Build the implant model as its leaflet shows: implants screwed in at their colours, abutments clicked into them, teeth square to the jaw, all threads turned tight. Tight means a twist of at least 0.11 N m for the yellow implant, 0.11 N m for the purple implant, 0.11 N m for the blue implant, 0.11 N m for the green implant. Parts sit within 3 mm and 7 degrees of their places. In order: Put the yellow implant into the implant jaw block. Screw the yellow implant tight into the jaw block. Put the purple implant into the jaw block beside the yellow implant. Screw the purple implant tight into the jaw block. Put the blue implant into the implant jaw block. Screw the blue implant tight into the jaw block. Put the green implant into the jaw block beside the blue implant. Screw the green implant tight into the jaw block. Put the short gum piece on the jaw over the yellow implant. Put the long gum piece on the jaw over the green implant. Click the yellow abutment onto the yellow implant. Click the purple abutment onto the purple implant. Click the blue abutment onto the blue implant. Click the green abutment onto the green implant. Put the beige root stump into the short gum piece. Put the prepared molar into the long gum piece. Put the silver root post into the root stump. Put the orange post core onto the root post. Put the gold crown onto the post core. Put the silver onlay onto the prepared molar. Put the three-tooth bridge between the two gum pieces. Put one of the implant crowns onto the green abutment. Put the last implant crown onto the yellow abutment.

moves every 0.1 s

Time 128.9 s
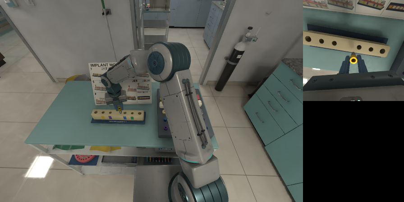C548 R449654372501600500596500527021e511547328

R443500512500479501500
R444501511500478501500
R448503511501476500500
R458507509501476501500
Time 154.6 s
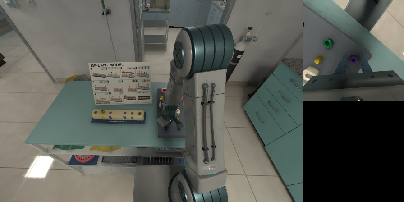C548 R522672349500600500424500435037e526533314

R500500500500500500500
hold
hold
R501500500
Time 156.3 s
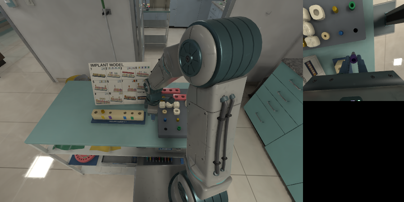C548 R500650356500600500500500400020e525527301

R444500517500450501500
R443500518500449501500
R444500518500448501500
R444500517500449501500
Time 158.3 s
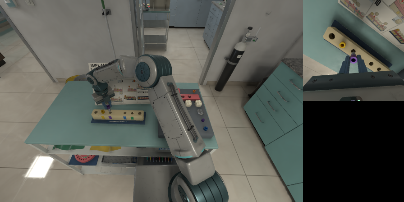C548 R433656377500600500576500564020e501560335

R500526500
R500521499
R500514500501502500500
R500508500501512500500
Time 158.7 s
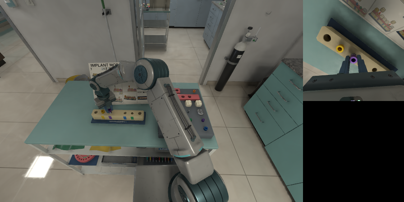C548 R433665376500600500577500564020e499564337

R501503499500526500500
R500501500500542500500
R500501500500553500500
R500501500500559499500
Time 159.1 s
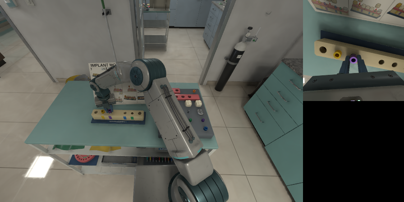C548 R433666376500600500598500519020e496562334

R500501500500560499500
R500501500500561499500
R500502500500561499500
R500502500500561499500
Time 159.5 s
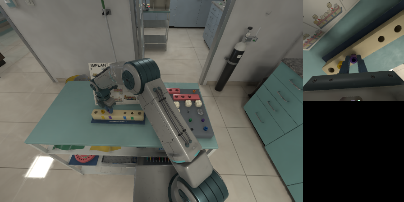C548 R433666376500600500580501439020e491561330

R500502500500560499500
R500502500500560499500e483499485
R500502500499560499500
R500502500499561499500
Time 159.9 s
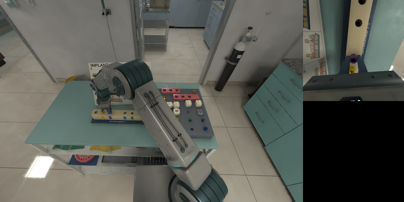C548 R433665376499600501509501400020e485559324

R500502500499561499500
R500502500499560499500
R500502500499560499500
R500502500500560499500
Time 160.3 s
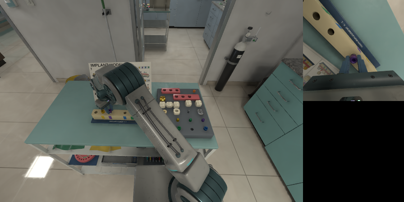C548 R433665376500600500432500426020e480560319

R500502500500561499500
R500502500500561499500e483506486
R500502500500560499500
R500502500500560499500
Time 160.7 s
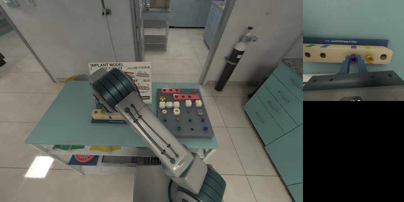C548 R433665376500600500400500500020e474561314

R500502500499560499500
R500502500499561499500
R500502500500561499500
R500502500500561499500e483510486
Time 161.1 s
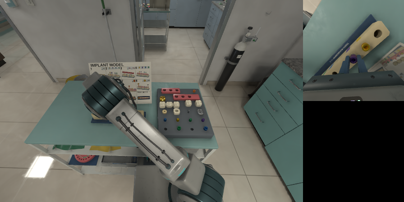C548 R432666376499600500426500567020e469563309

R500502500500560499500
R500502500500560499500
R500502500500560499500
R500502500499560499500
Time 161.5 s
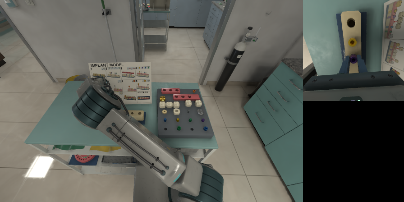C548 R432666376499600501500499600020e464567304

R500502500499559499500
R500502500500550499500
R500502500500538499500e491511493
R500502500500521500500
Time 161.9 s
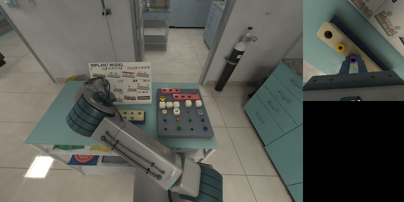C548 R432666376500600500571500570020e460571301

R500502500500508500512
hold
R500502500499500499500
R500500500
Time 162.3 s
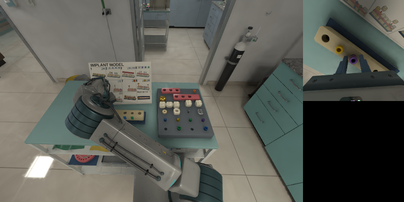C548 R433666376500600500576500565032e459571300

R500499500500500500500
hold
hold
hold
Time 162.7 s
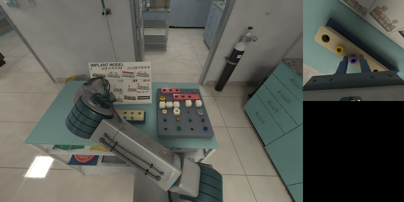C548 R432666376500600500576500565032e459572300

R501500500500487500500
R501500500500473500500
R501500500500457500500
R500500500500447501500
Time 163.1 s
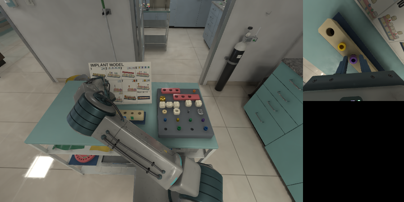C548 R433666376500600500552500586032e461570302

R500500500500441501500e510490510
R501500500500440501500
R500500500500440500500
R500499500500440500500
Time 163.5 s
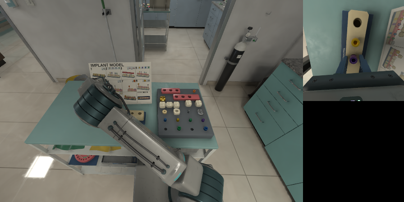C548 R433667376500600500473500596032e466566306

R500499500500439500500
R500500499499439501500
R500500500499440501500
R501500500500440501500e512495511
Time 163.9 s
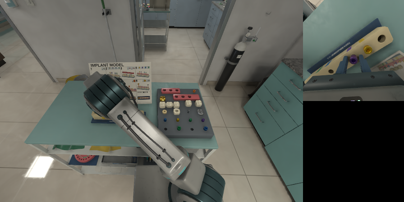C548 R433667376500600500410500544032e471563311

R500499500500440500500
R500500499500440500500
R500500500500440501500
R501500500500439501500
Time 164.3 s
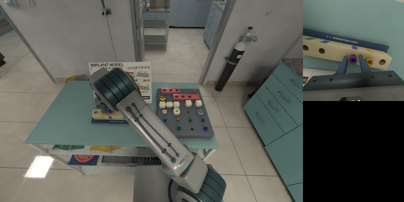C548 R433666376500600500407500464032e477561316

R501499500500439500500
R500499500500440500500
R500500500499440500500
R500500500499440501500
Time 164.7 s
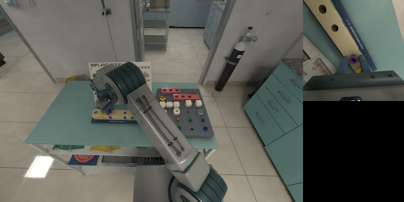C548 R433666376500600500464500407032e482560321

R500500500500440501500e512500512
R501500500500440501500
R500500500500439501500
R501500500500440501500
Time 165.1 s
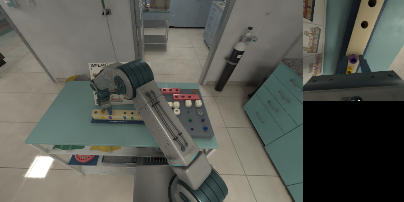C548 R433666376500600500545500411032e488560327

R500500500500440501500
R500499499500440500500
R500500500500439500500
R500500500500440501500e512504511
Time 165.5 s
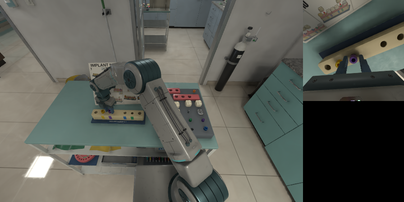C548 R433666376500600500593500463032e493562332

R501500500500440501500
R500499500500442501500
R500500500500450500500
R500500501500462500500
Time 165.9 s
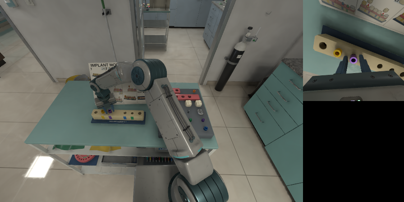C548 R433666376500600500587500549032e498564336

R500500500500479500500
R501500500499492501500
hold
R500500500500500500467
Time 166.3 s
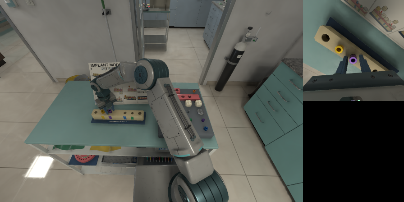C548 R433666376500600500576500565032e499565338

hold
hold
hold
R500499500500502500500
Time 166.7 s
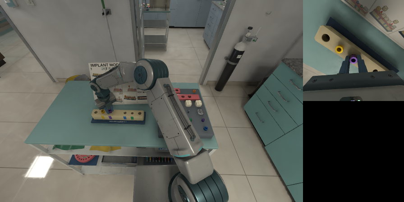C548 R433666376500600500576500565021e499565338

R500500500500513500500
R500500500500526500500
R500500500500542499500
R500500500500553499500
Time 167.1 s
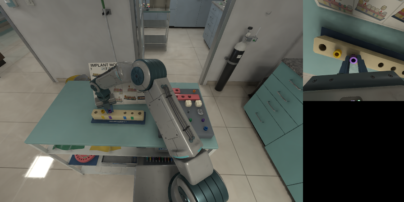C548 R433666376500600500596500528021e497564336

R500500500500559499500
R501500500500560499500
R501500500500560499500
R501500500500561498500e483495484
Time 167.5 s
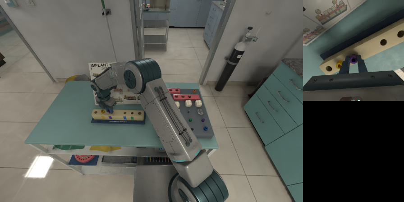C548 R433667376499600500586501449021e493561331

R501500500500561498500
R501500500500560498500
R501500500500560499500
R501500500500560499500
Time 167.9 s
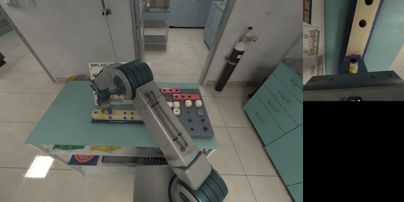C548 R433667376499600500519500402021e487560325

R501500500500560499500
R501500500499560499500
R501500500499561499500
R501500500499561499500
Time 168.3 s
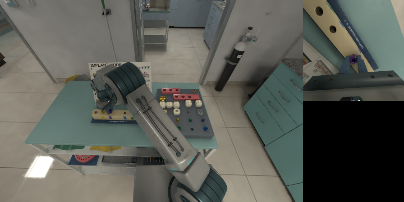C548 R433667376499600500440500420021e481560320

R501500500500560499500
R501500500500560499500e483504485
R500500500500560499500
R500500500500561499500
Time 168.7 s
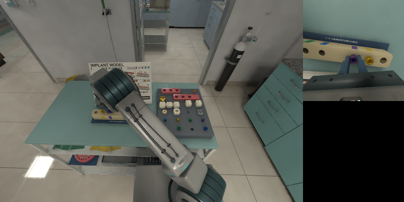C548 R433667376500600500402500480021e475561315

R500500500500561499500
R500500500500560499500
R500500500500560499500
R500500500500560499500
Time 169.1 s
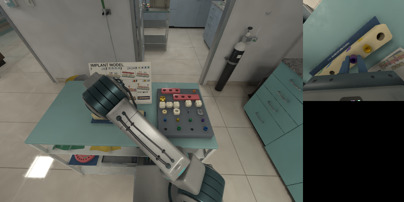C548 R433667376500600500426499567021e470563310

R500500500500560499500
R500500500500560499500e485511487
R500500500500561499500
R500500500500561499500
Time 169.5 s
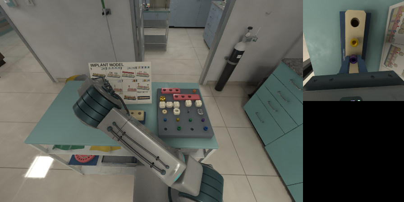C548 R433667376500600500489500599021e465567305

R500500500500560499500
R500500500500558499500
R500499500500550500500
R500499500500538500500e491509493
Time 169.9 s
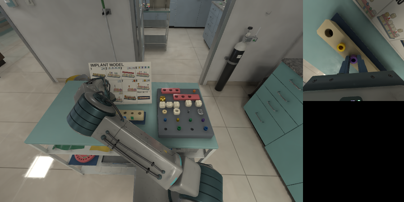C548 R433667376500600500563500578021e461570301

R500499500500521500500
R500499500500508500512
hold
hold
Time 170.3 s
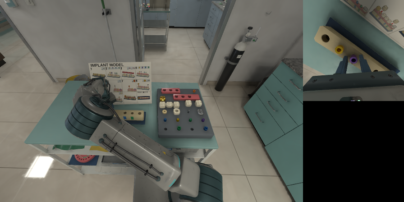C548 R432667376500600500576500565033e459572300

hold
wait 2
R501500500500488500500
R501500500500473500500
R501500500500457500500
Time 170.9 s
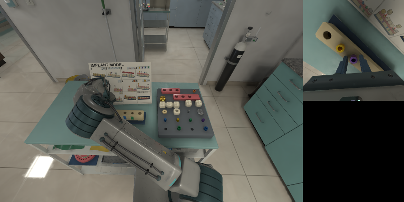C548 R433667376500600500564500576033e460571301

R500500500500447500500
R500500501500441501500
R500499500500440501500
R501500500500440501500
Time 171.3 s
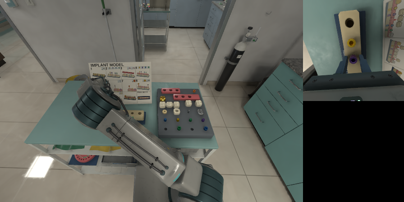C548 R433667376500600500493500600033e465567305

R500500499500440500500e511492510
R500500500500440500500
R500499500499439501500
R501499501499439501500
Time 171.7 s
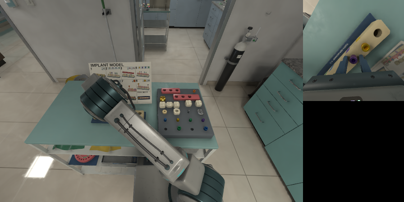C548 R433667376500600500422500562033e470564310

R501500501500440501500
R500500500500440501500e511495510
R500500499500440500500
R500500499500440500500
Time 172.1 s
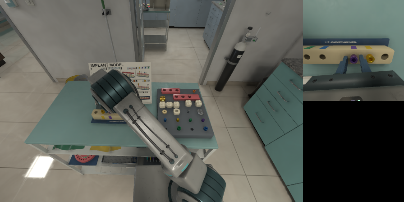C548 R433667376500600500401500484033e475562315

R500500500500440501500
R501500500500440501500
R501500500500439501500
R500500500500439500500
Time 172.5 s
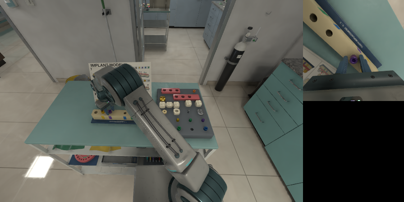C548 R433667376500600500446500416033e481560320

R500500500500440500500
R500500500500440500500
R500500500500440501500
R500500500499440501500e513502512
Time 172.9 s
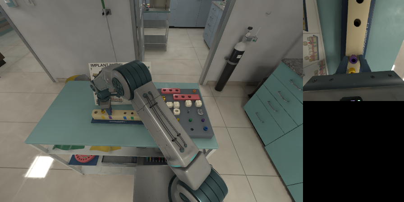C548 R433667376500600500526500403033e486560326

R501500500499440501500
R500500500500439500500
R500499500500440501500
R500499500500440501500
